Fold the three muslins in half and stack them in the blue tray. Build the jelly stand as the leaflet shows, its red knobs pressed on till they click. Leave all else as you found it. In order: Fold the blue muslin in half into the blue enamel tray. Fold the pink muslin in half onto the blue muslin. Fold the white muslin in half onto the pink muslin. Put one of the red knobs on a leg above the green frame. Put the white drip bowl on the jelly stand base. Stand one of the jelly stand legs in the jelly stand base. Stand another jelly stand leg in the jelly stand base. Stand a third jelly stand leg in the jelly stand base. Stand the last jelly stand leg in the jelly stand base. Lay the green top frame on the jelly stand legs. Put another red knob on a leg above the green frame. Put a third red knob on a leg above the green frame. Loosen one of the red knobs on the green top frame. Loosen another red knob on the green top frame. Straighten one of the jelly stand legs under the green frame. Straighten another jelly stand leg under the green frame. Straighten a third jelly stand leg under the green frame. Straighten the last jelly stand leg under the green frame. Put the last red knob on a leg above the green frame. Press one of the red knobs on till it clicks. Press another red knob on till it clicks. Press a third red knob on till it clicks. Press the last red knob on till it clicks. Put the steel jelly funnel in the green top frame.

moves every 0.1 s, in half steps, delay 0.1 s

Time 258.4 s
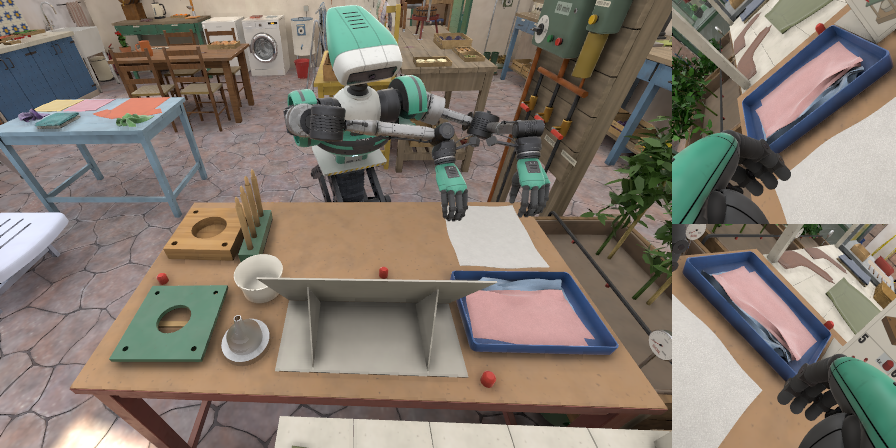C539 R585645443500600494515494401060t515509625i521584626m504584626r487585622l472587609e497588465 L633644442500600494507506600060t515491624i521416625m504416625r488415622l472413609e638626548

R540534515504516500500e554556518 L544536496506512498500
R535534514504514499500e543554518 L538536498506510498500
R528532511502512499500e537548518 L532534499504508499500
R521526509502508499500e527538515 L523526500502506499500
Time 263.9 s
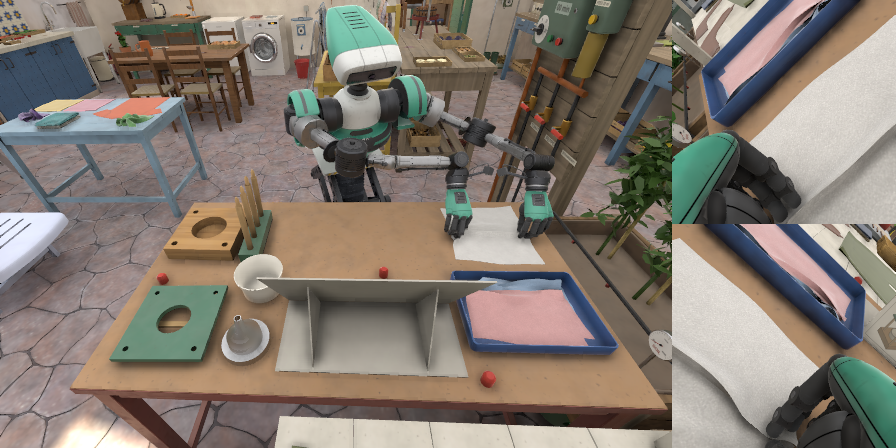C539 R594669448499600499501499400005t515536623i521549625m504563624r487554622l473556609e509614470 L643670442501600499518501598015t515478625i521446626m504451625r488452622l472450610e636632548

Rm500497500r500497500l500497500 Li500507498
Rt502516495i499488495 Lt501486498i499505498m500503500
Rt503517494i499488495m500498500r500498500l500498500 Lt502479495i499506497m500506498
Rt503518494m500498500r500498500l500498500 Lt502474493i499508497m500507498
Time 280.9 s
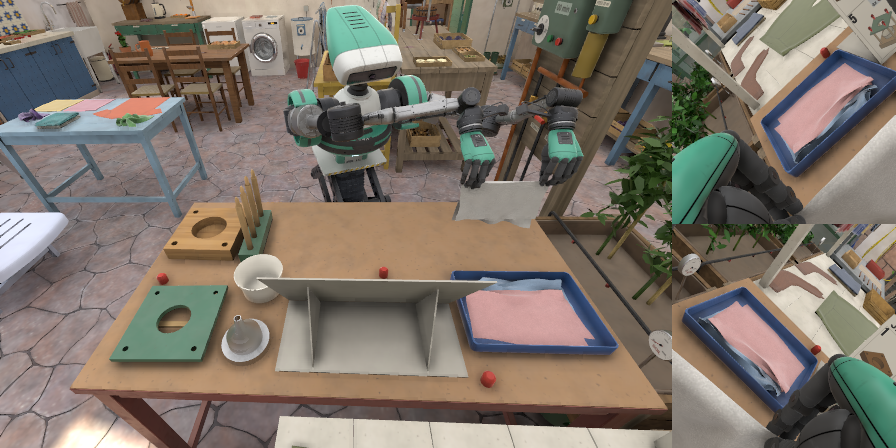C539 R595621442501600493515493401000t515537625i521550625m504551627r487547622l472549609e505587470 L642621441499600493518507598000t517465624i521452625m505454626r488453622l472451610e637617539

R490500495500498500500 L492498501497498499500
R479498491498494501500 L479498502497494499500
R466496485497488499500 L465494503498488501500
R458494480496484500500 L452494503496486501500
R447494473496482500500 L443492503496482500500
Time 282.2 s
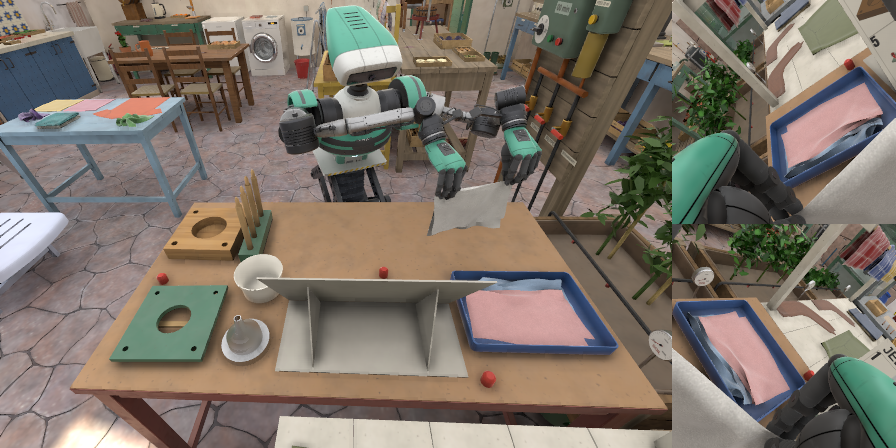C539 R571619427506599488545487412000t515537625i521550625m504551627r487547622l472549609e471589457 L615618440502599486488514598000t517466624i521452625m505454626r488453622l472451610e637619538

L496500500500498500500
hold
hold
R498500501
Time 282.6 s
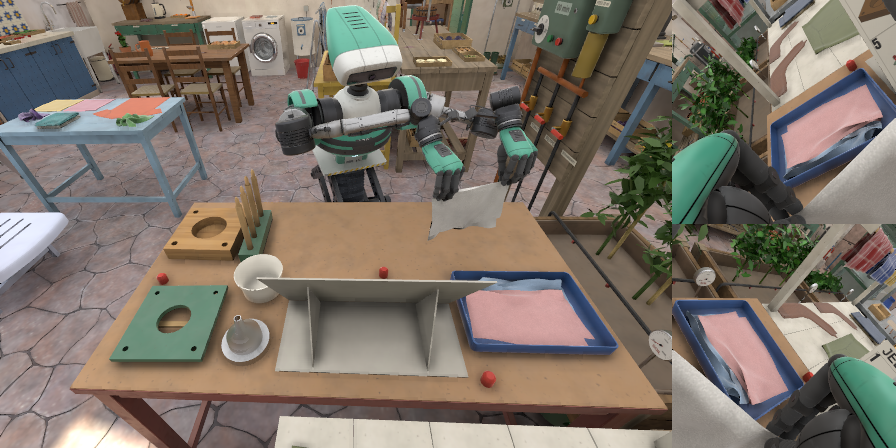C539 R570618426506599488546487412000t515537625i521550625m504551627r487547622l472549609e471589457 L614619440502599486487514598000t517466624i521452625m505454626r488453622l472451610e637619538

hold
hold
B501502496
B505507484
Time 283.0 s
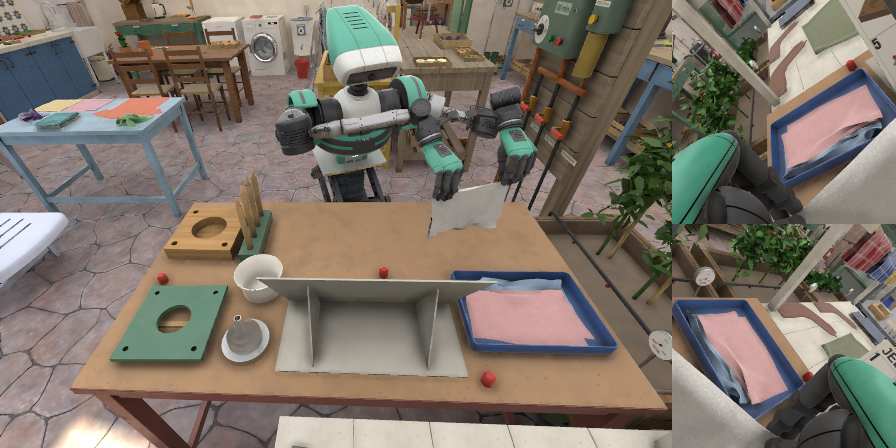C539 R570619426506599488546486412000t515537625i521550625m504551627r487547622l472549609e471589457 L614619440502599486487514598000t517466624i521452625m505454626r488453622l472451610e637619538

B510514466
B515522449
B519527437
B522530430
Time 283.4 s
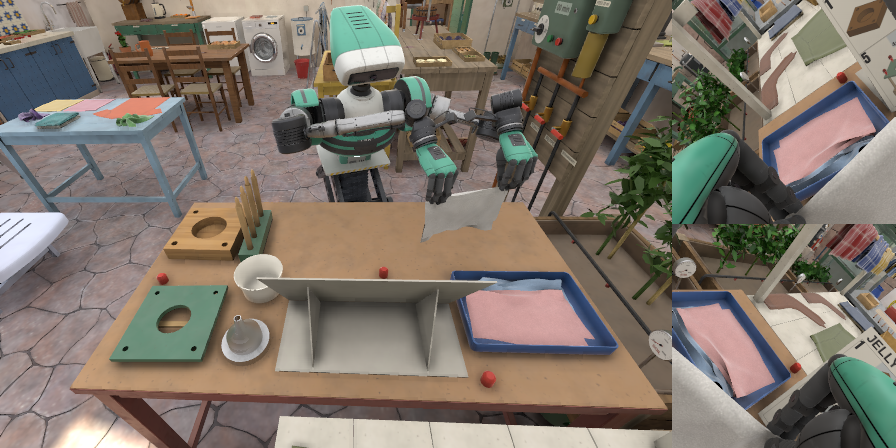C539 R562618419505599487536486408000t515537625i521550625m504551627r487547622l472549609e466589460 L607618428501599486497514599000t517466624i521452625m505454626r488453622l472451610e641619519

B523530429
B521529432
B518525441
B513519455
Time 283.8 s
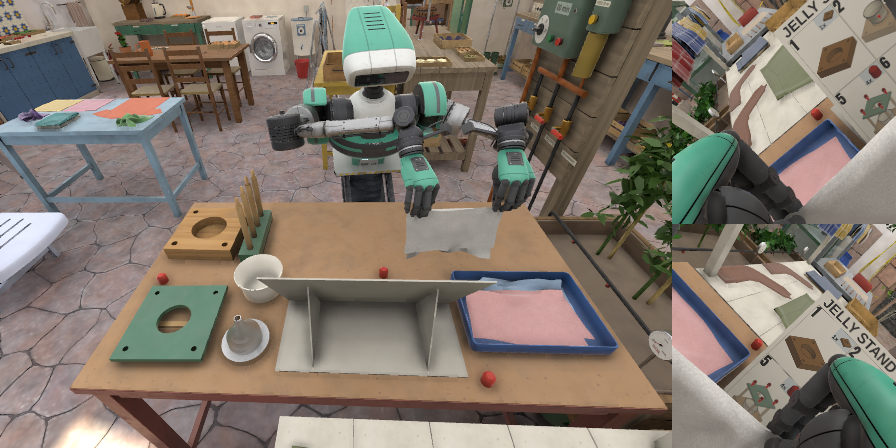C539 R548619406502599487518487402000t515537625i521550625m504551627r487547622l472549609e461589466 L593619406498599486517514598000t517466624i521452625m505454626r488453622l472451610e644619490

B508511473
B503506489
B500510498
B499522501
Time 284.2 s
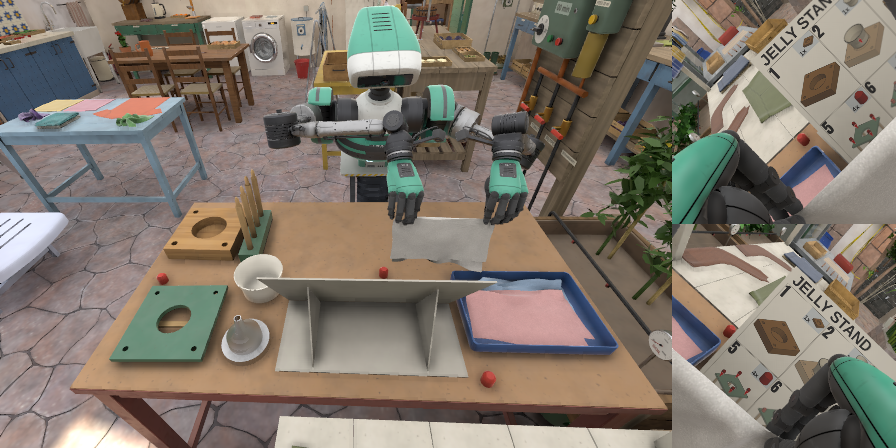C539 R541619402501599487511487401000t515537625i521550625m504551627r487547622l472549609e461589467 L587619399497599486523514596000t517466624i521452625m505454626r488453622l472451610e645619483

B500536500
B500548500
B500556500
B500559500
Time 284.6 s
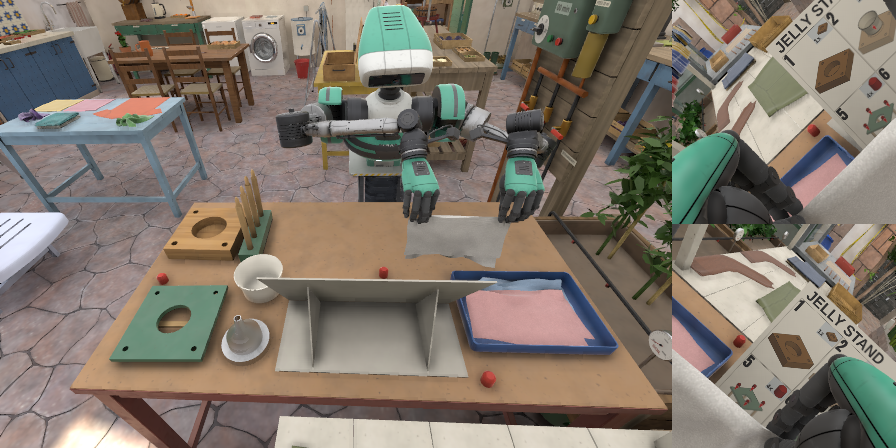C539 R557619402501599487511487402000t515537625i521550625m504551627r487547622l472549609e479589467 L603619399497599486523514596000t517466624i521452625m505454626r488453622l472451610e662619482

B500558500
B500554500
B500548500
B500537500
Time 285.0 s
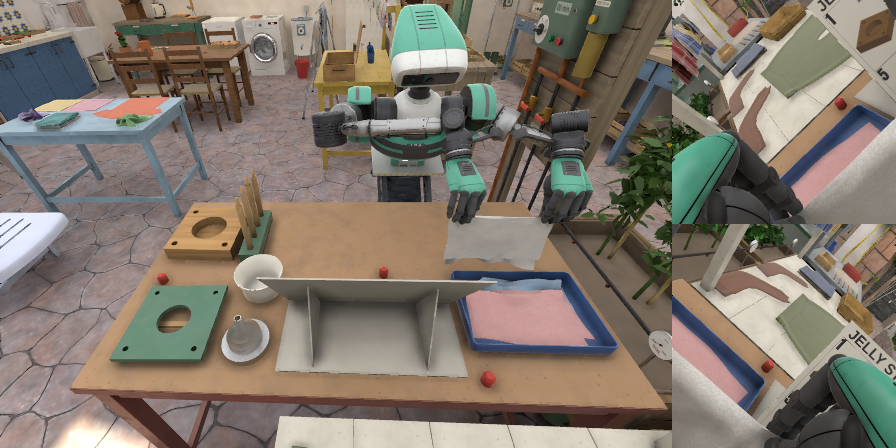C539 R580619401501599487511486402000t515537625i521550625m504551627r487547622l472549609e501589466 L626619398497599486523514596000t517466624i521452625m505454626r488453622l472451610e685619481

B500525500
hold
hold
hold
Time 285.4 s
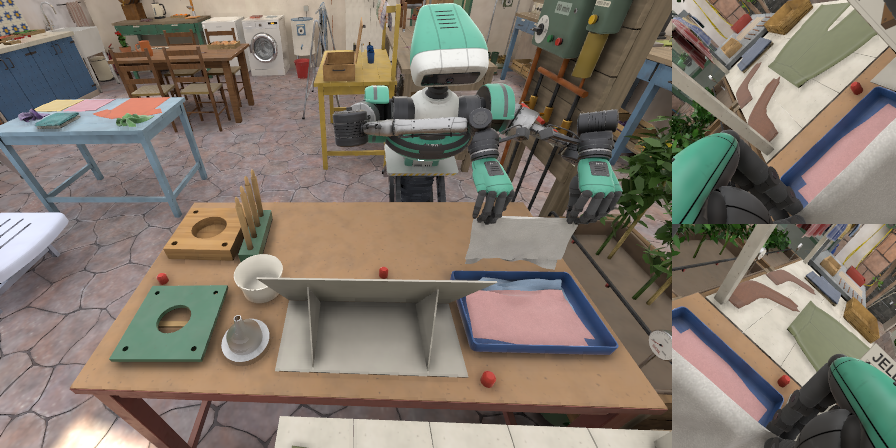C539 R590619401501599487511487402000t515537625i521550625m504551627r487547622l472549609e508589465 L636619398497599486523514596000t517466624i521452625m505454626r488453622l472451610e691619481

hold
hold
hold
hold
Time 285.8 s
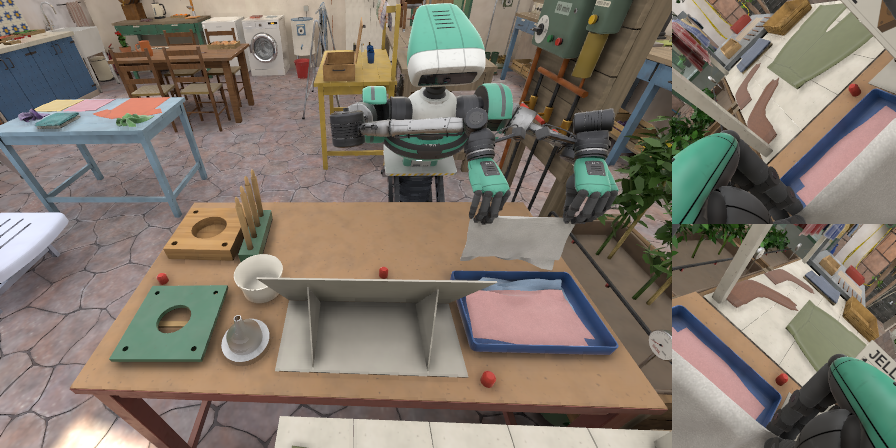C539 R588619401501599487511486402000t515537625i521550625m504551627r487547622l472549609e507589465 L634619398497599486523514596000t517466624i521452625m505454626r488453622l472451610e691619481

hold
hold
hold
hold
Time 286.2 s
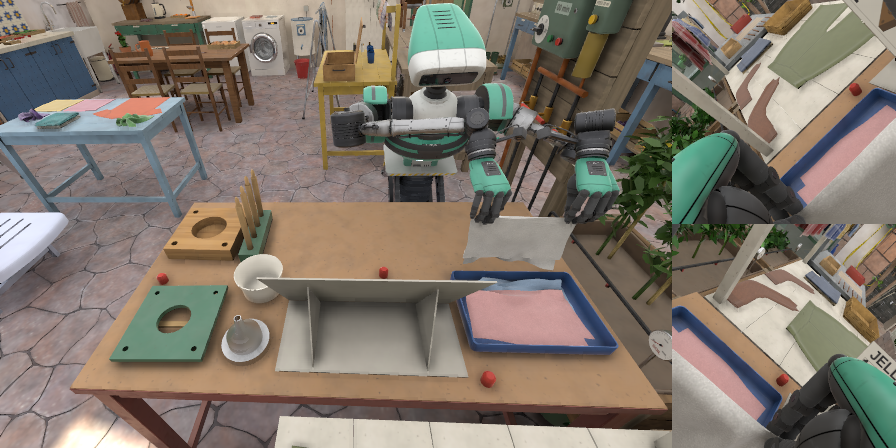C539 R588619401501599487511487402000t515537625i521550625m504551627r487547622l472549609e507589465 L634619398497599486523514596000t517466624i521452625m505454626r488453622l472451610e691619481

hold
hold
hold
hold
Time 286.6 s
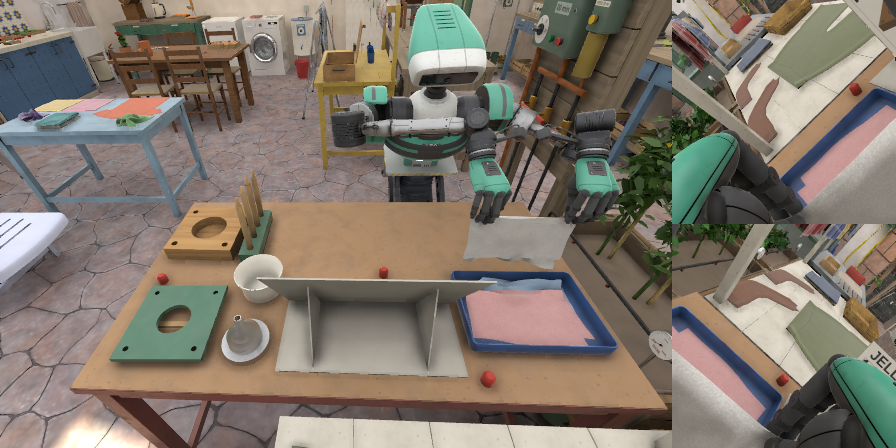C539 R588619401501599487511487402000t515537625i521550625m504551627r487547622l472549609e507589465 L634619398497599486523514596000t517466624i521452625m505454626r488453622l472451610e691619481

hold
hold
hold
hold
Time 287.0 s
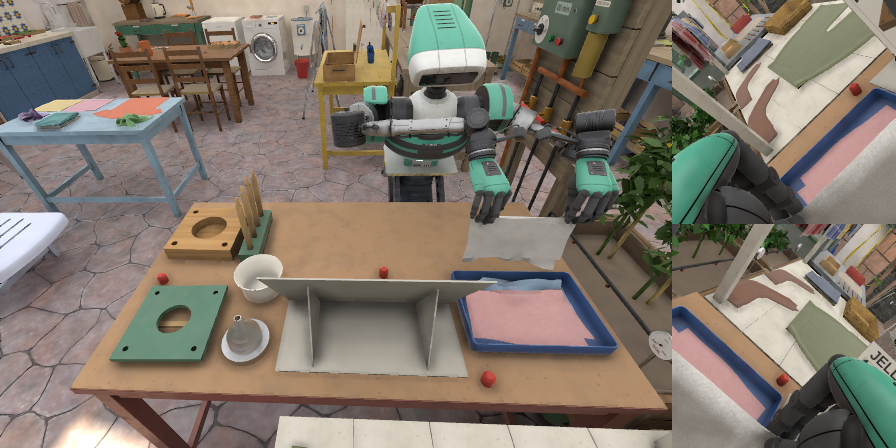C539 R588619401501599487511487402000t515537625i521550625m504551627r487547622l472549609e507589465 L634619398497599486523514596000t517466624i521452625m505454626r488453622l472451610e691619481

hold
hold
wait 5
R500498489497500499500 L501498491496500501500
R501498476493498498500 L502498478494500500500
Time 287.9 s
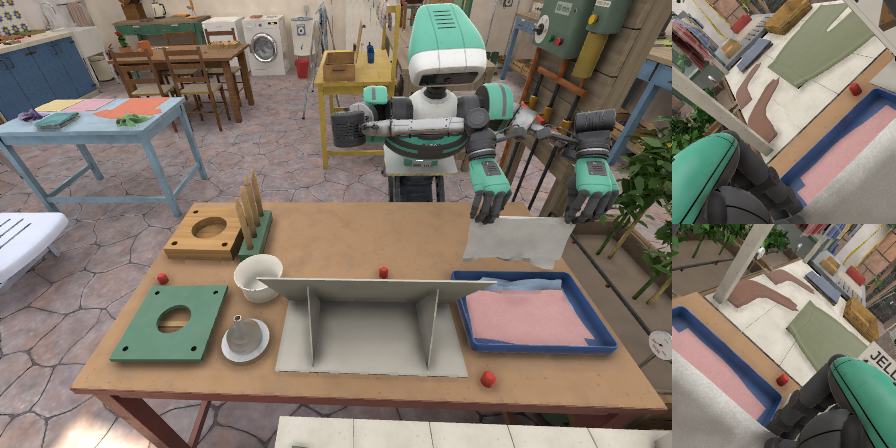C539 R588619401501599486511486402000t515537625i521550625m504551627r487547622l472549609e507589465 L634619398497599486523514596000t517466624i521452625m505454626r488453622l472451610e691619481

R501500459489498500500 L504498460490498502500
R503500445485496499500 L503498447486498503500
R502498433480496497500 L505498434482498505500
R501498425477494496500 L506500427478498504500
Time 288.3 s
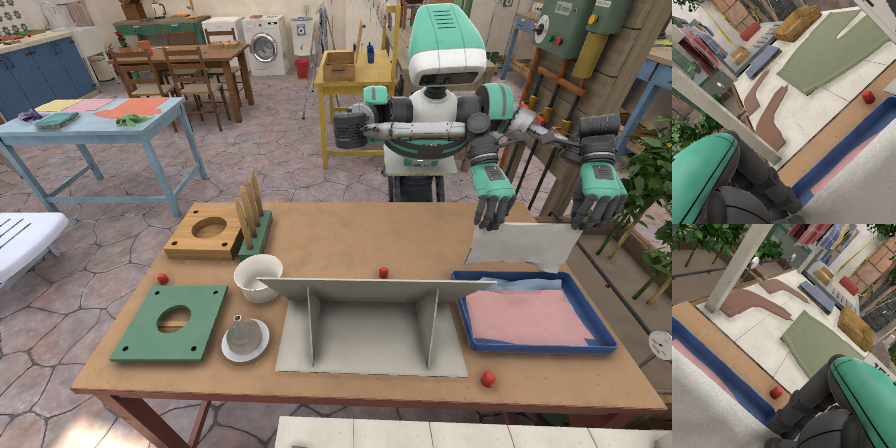C539 R589618393502598480512480403000t515537625i521550625m504551627r487547622l472549609e509590465 L635618390496598480522520595000t517466624i521452625m505454626r488453622l472451610e689620479

R501500420477494496500 L505500423476498505500
R501502418478496498500 L504500421478498504500
R499500419478496498500 L503500419478498504500
R497502420477498496500 L501500420475498503500
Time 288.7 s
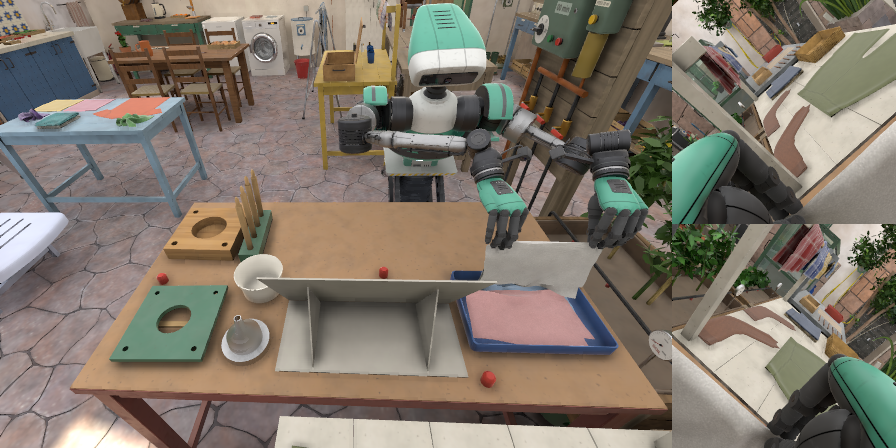C539 R590618377505594466515466407000t515537625i521550625m504551627r487547622l472549609e512593463 L635618374493594467520534592000t517466624i521452625m505454626r488453622l472451610e685622476

R497504420477498496500 L501502420475498503500
R496504418477500496500 L501504420478500504500m500504497
R496506418477500496500 L501506418478500504500t500484494e465498475
R497506420477500496500 L501506420478500504500
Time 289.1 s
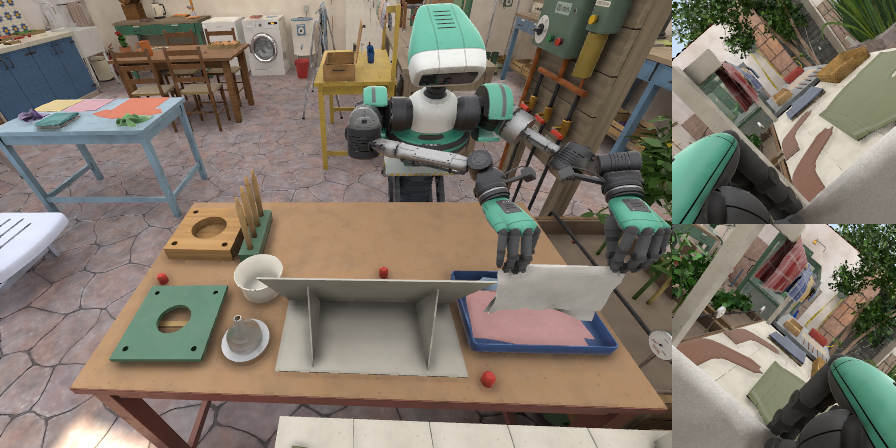C539 R589619360508588453515452413000t515536625i521550625m504551627r487547622l472549609e519597462 L635618357490588453518548586000t517466625i521452625m505454625r488453622l472451610e678624471

R495508427480500497500 L502506426480498503500
R496506435481500496500 L501506435482498503500
R498504449486500497500 L502504450486500503500
R498502467489500498500 L502502467490500502500
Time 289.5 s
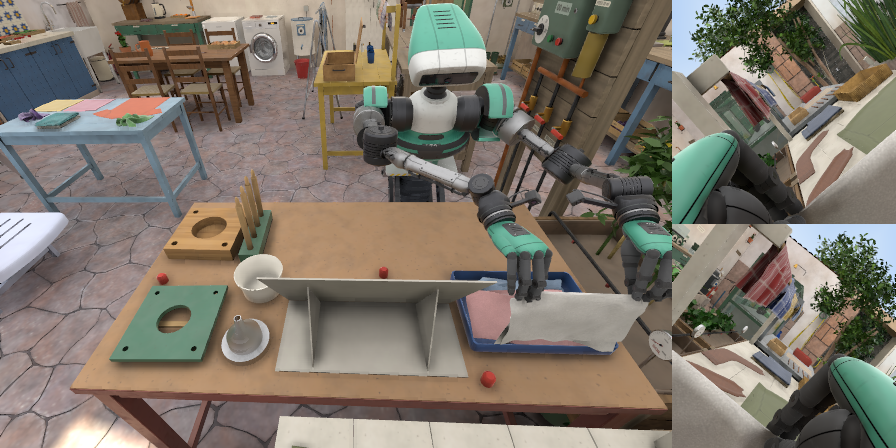C539 R589620343510580441514440421000t515536625i521549625m504551627r487547622l472549609e534602461 L635620341488580441517560578000t517466624i521453625m504454625r488453622l472451610e668622464

R498500484 L502500484
L502500495
hold
R497498499 L501498502498500501500
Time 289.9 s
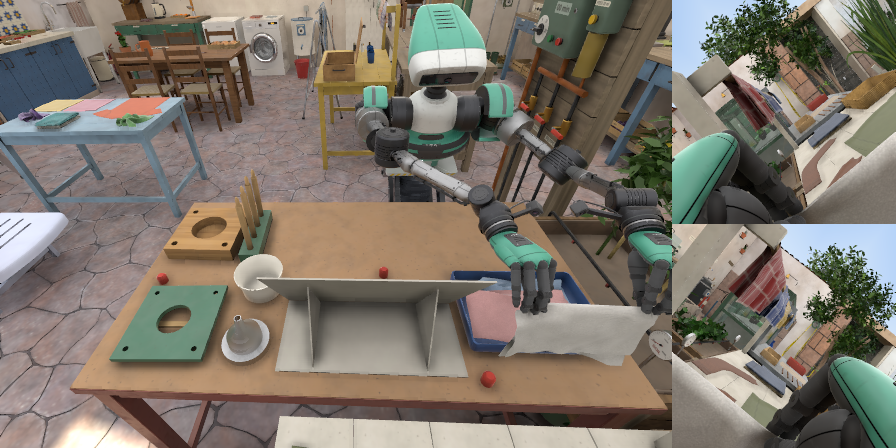C539 R589620340511578438514437423000t515536625i521549625m504550627r487547622l472549609e537603461 L635620337488578439516562576000t517466624i521453625m504454625r488453622l472451610e666622464

hold
L503500501
hold
hold
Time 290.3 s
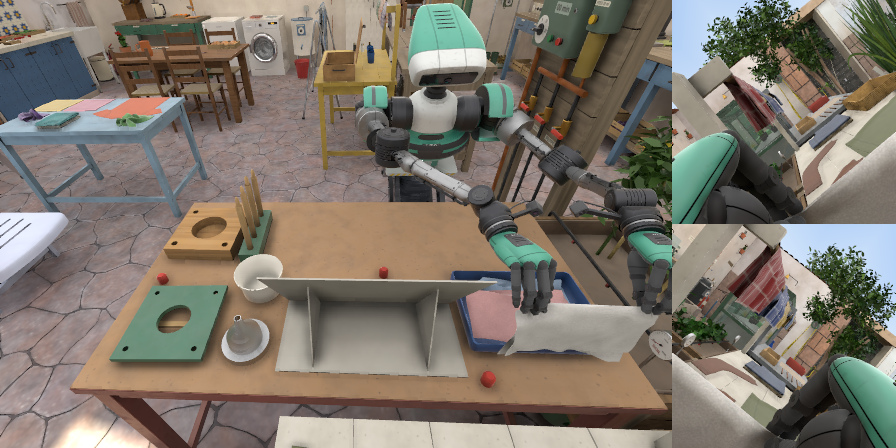C539 R589620339511578438514437424000t515536625i521549625m504550627r487547622l472549609e538603462 L635620337487578438516563576000t517466624i521453625m504454625r488453622l472451610e666622464

hold
hold
hold
hold
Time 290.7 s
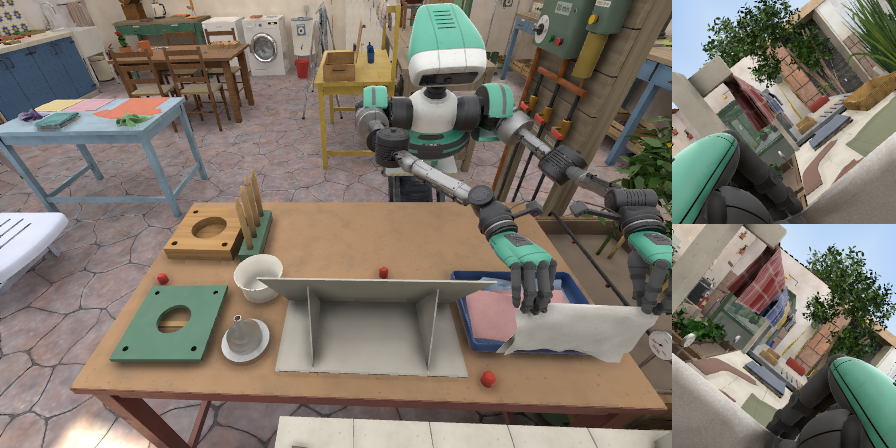C539 R589620339511578438514437424000t515536625i521549625m504550627r487547622l472549609e538603462 L635620337487578438516563576000t517466624i521453625m504454625r488453622l472451610e666622464

hold
hold
hold
hold
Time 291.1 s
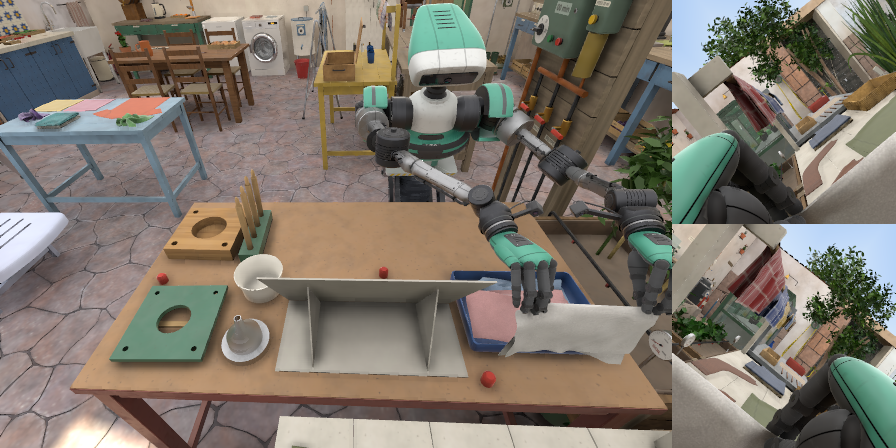C539 R589620339511578438514437424000t515536625i521549625m504550627r487547622l472549609e538603462 L635620337487578438516563576000t517466624i521453625m504454625r488453622l472451610e666622464

hold
hold
hold
hold
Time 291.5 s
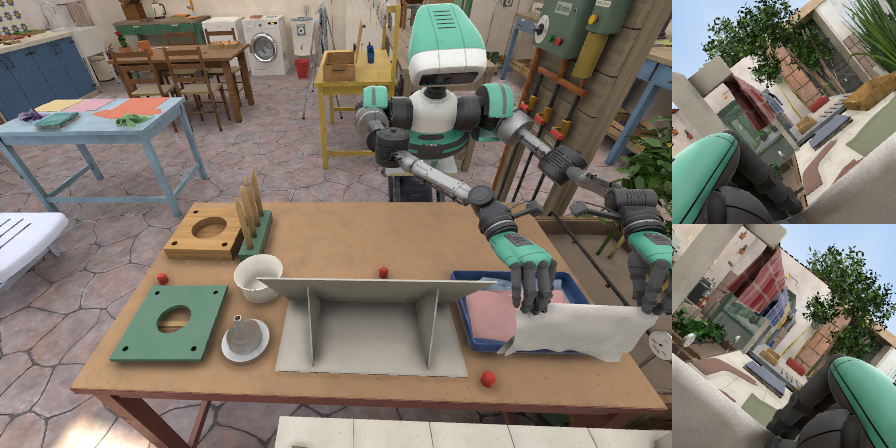C539 R589620339511578438514437424000t515536625i521549625m504550627r487547622l472549609e538603462 L635620337487578438516563576000t517466624i521453625m504454625r488453622l472451610e666622464

hold
hold
hold
hold
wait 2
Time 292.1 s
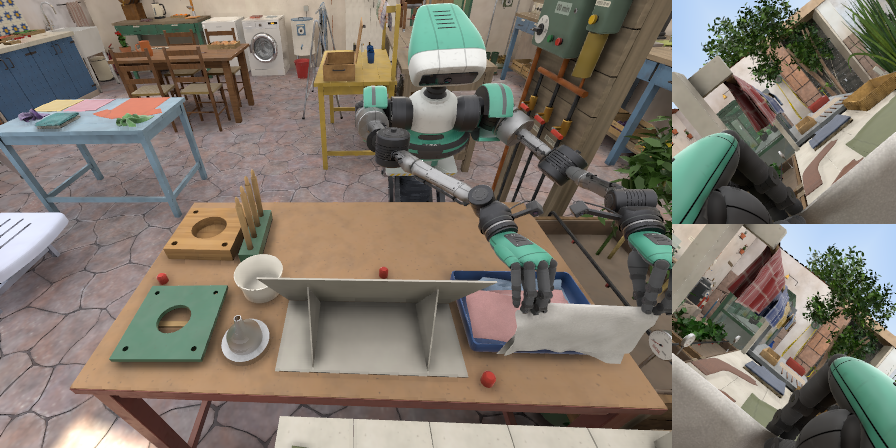C539 R589620339511578438514437424000t515536625i521549625m504550627r487547622l472549609e538603462 L635620337487578438516563576000t517466624i521453625m504454625r488453622l472451610e666622464

R498506501 L502506499
R498516501 L502514499
R497528499 L500526500
R497534499 L500534500
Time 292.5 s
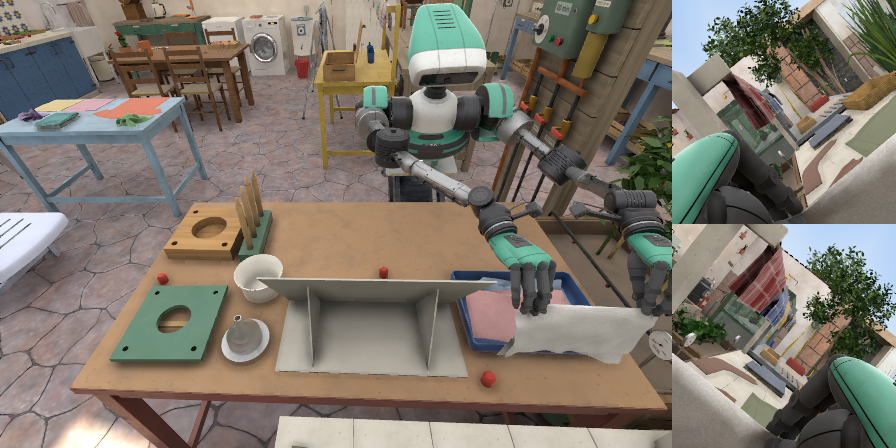C539 R589622339511578438514437424000t515536625i521549625m504550627r487547622l472549609e538604461 L635622337487578438516563576000t517466624i521453625m504454625r488453622l472451610e666623464

R498544501 L501544502
R500550504503500501500 L502550506502500499500
R499548509504500500500 L502546510504500499500
R498540518506500500500 L501540519506500498500
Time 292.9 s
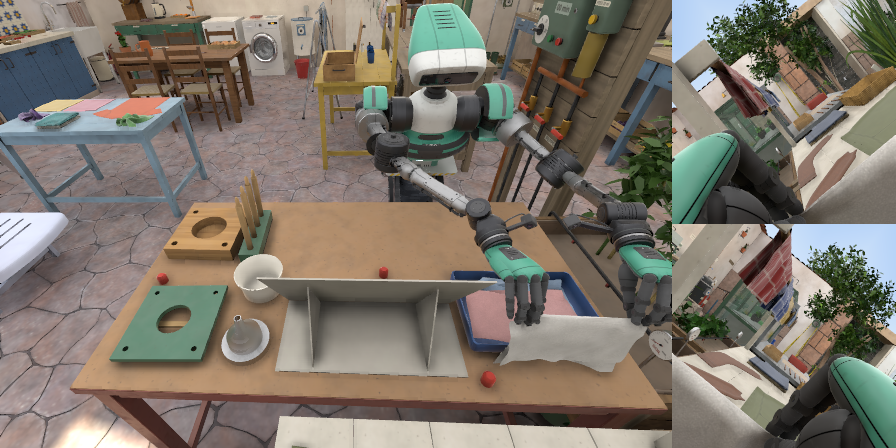C539 R589631340510578439514438423000t515536625i521549625m504550627r487547622l472549609e537608461 L635631337488578439516563576000t517466624i521453625m504454625r488453622l472451610e666628465

R499532530507500502500 L500532532506500500500
R499524543507500502500 L500524545506500500500
R500520551507500502500 L500520551506500500500
R499520554506500500500 L501518553506500498500
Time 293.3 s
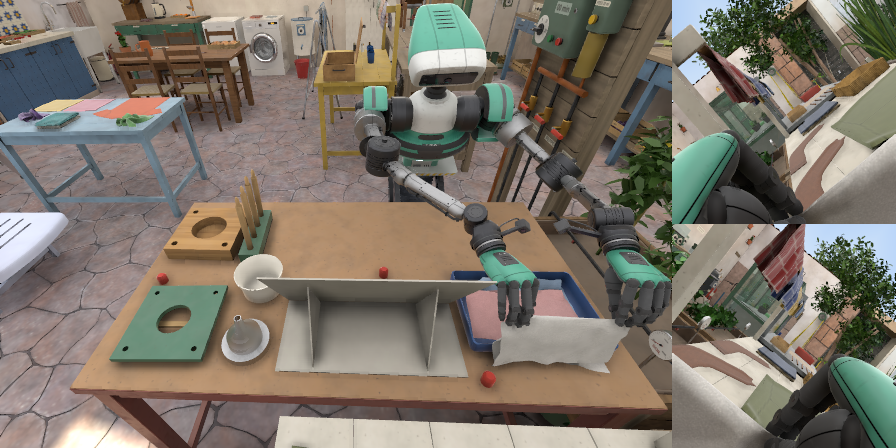C539 R589638346510581442514441420000t515536625i521549625m504550627r487547622l472549609e526609461 L635638344488580442516559579000t517466624i521453625m504454625r488453622l472451610e672633470

R499520552504500500500 L500520551506500498500
R500522549504500500500 L500522551506500500500e536512533
R502522549505500502500 L500522549506502500500
R502522549505500502500 L502522549
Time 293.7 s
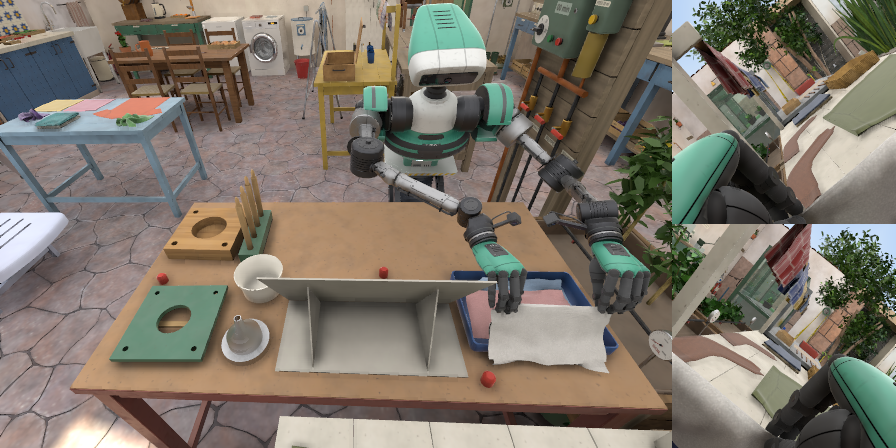C539 R589641355509582444514443419000t515536625i521549625m504550627r487547622l472549609e519610461 L635641353489582444517557581000t517466624i521453625m504454625r488453622l472451610e677636475

R501524547504500500500 L501524547504500500500
R500526545 L501524547
R500528545 L500526545502500499500
R500528545 L498528546
